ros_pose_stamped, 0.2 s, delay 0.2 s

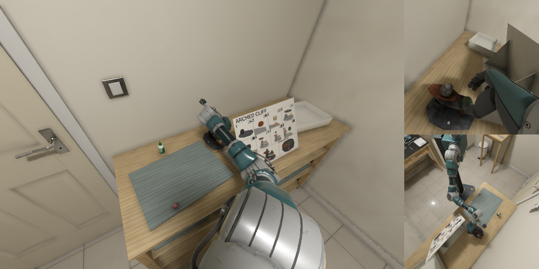R 376 -697 117, 24 -24 -94, -58 -81 5, 40, tips 15 19 124, 23 74 126, 6 74 126, -10 41 66, -21 39 59. Base. Head -57 41. Camera 97 -77 671, 41 -63 -66, -84 -54 0
pose: {position: {x: 0.3764, y: -0.6974, z: 0.1174}, orientation: {x: 0.939, y: -0.298, z: 0.155, w: 0.078}}
gripper: {position: 0.0397}
thumb: {thumb_x: 0.0151, thumb_y: 0.0193, thumb_z: 0.1242}
index: {index_x: 0.0234, index_y: 0.0739, index_z: 0.1255}
middle: {middle_x: 0.0059, middle_y: 0.0739, middle_z: 0.1256}
ring: {ring_x: -0.0102, ring_y: 0.0407, ring_z: 0.0662}
little: {little_x: -0.0212, little_y: 0.0389, little_z: 0.0594}
base: {forward: 0.0000, left: 0.0000, turn_left: 0.000}
head: {pan: -1.000, tilt: 0.720}

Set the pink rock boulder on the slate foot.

pose: {position: {x: 0.3764, y: -0.6968, z: 0.1284}, orientation: {x: 0.939, y: -0.298, z: 0.154, w: 0.078}}
gripper: {position: 0.0411}
thumb: {thumb_x: 0.0151, thumb_y: 0.0158, thumb_z: 0.1253}
index: {index_x: 0.0229, index_y: 0.0794, index_z: 0.1266}
middle: {middle_x: 0.0059, middle_y: 0.0684, middle_z: 0.1226}
ring: {ring_x: -0.0103, ring_y: 0.0408, ring_z: 0.0653}
little: {little_x: -0.0208, little_y: 0.0389, little_z: 0.0596}
base: {forward: 0.0001, left: -0.0002, turn_left: 0.000}
head: {pan: -0.998, tilt: 0.720}
